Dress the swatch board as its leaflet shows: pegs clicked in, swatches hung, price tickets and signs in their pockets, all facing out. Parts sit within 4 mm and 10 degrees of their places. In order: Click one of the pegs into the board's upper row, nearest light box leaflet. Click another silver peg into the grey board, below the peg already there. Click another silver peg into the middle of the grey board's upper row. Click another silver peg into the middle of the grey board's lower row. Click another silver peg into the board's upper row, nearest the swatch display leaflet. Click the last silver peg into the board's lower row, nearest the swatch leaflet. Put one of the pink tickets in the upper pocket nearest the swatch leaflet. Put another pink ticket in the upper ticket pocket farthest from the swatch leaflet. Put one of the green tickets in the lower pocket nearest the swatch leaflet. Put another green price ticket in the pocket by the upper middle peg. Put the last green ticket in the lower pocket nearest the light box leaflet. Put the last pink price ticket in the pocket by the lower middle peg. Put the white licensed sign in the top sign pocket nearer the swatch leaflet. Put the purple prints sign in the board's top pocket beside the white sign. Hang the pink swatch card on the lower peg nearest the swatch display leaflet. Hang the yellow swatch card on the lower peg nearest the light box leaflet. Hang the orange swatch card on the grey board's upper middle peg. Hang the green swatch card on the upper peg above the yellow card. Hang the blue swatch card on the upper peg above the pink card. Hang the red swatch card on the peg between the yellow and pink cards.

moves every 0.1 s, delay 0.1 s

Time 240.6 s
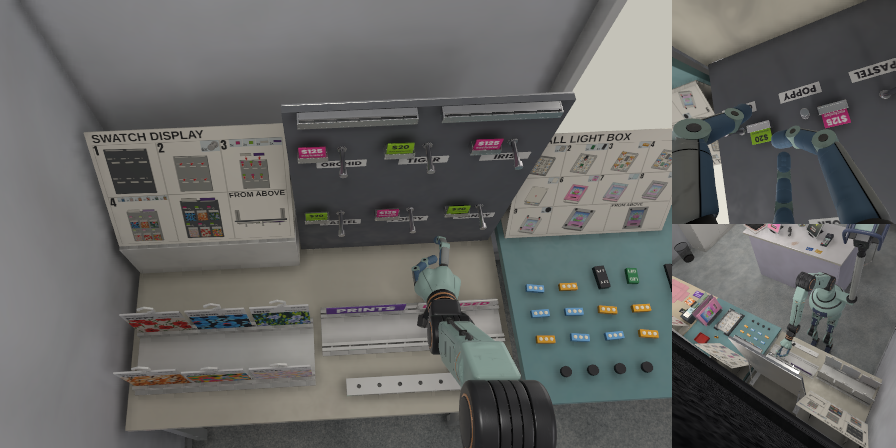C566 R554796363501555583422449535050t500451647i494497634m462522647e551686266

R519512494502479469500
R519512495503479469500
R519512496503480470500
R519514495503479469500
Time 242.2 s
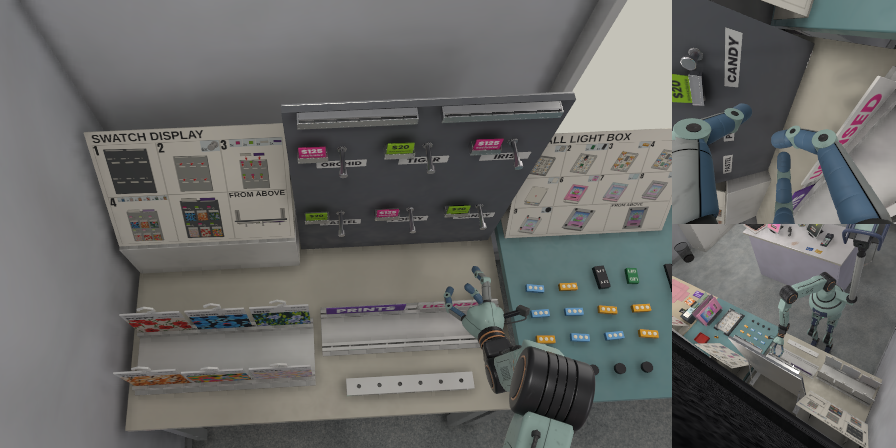C566 R579829357487543590482588456050t500451647i494497634m462522647e578719281

R500509499
R500503500
hold
hold
Rt500501500
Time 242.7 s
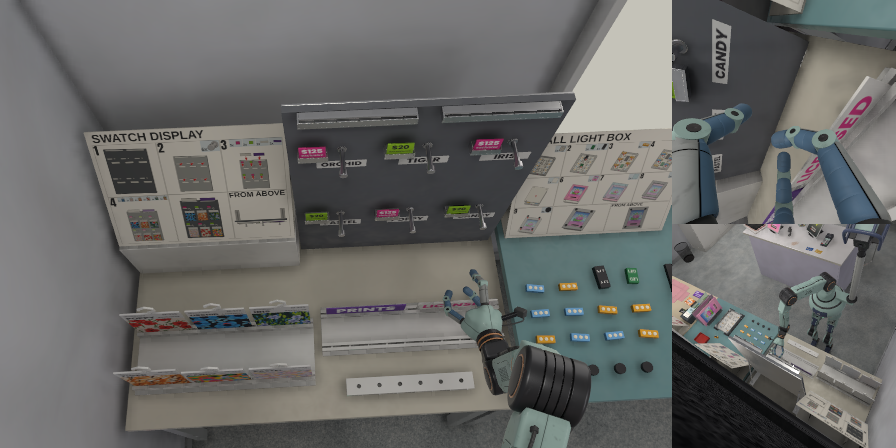C566 R579832357487542590483588456050t500451647i494497634m462522647e578721282

Rt500513503i501501504m504498502
Rt500535504i505505511m510494506
Rt500556498i514512519m516491508
Rt500567483i515513517m519488507
Ri510509509
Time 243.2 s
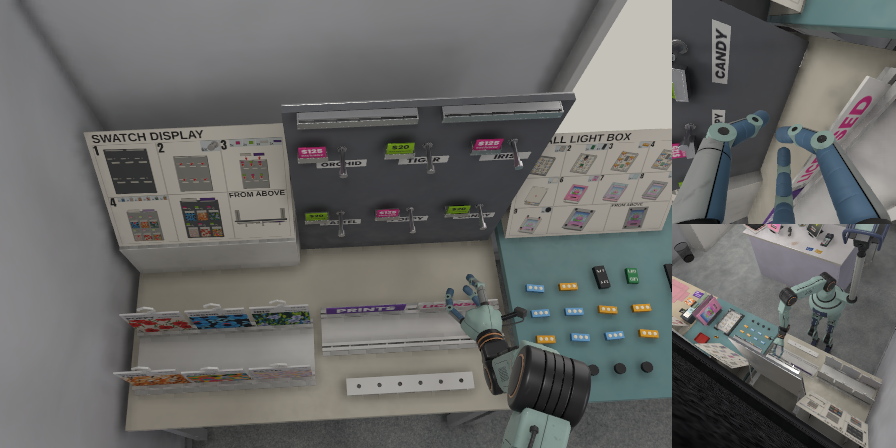C566 R579832357487543590483588456016t500492651i503505649m471517654e578721282

hold
Rt500509494i501499500m502499500
Ri501499498m505497496
Rt500490506i500497487m505498486
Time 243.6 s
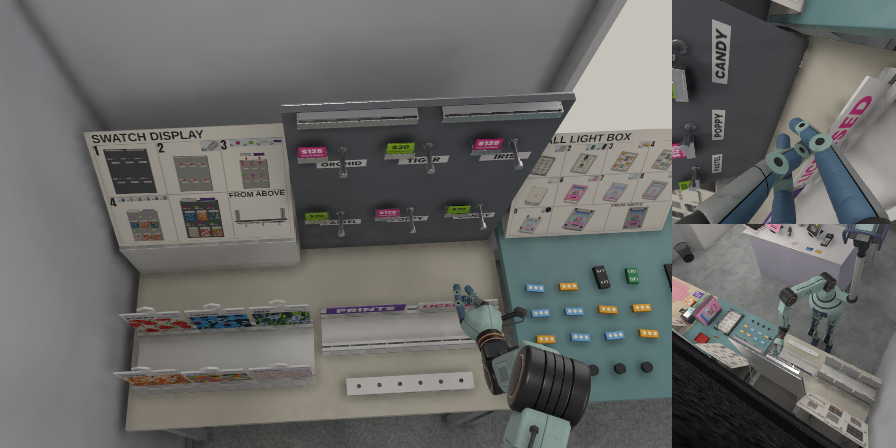C566 R579832357487543590483588456027t500529634i510511654m482509656e578721282

Rt500475513i501496468m505498467
Rt500473513i504498459m497502458
Rt500483507i508503470m493504466
Rt500488505
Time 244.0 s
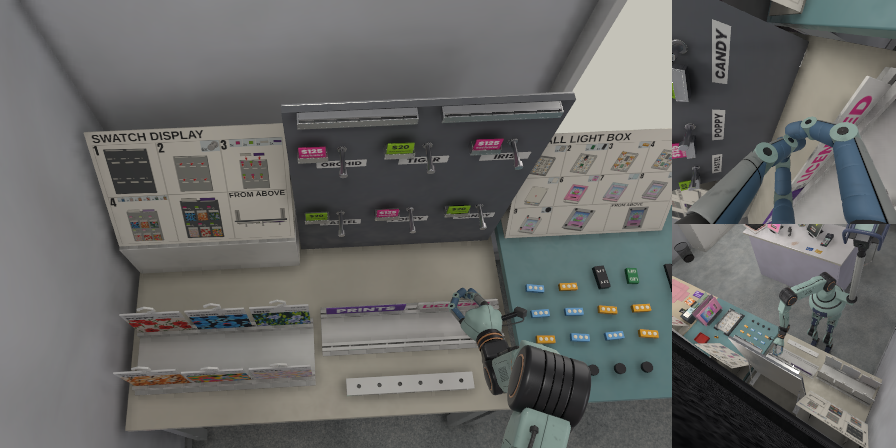C566 R579832357487543590483588456012t500512642i514505623m486505623e578721282

Rt500492503i503503495m497503496
Rt500495501i503502497m499502498
Rt500500498i502501497
Rt500489503m500500498
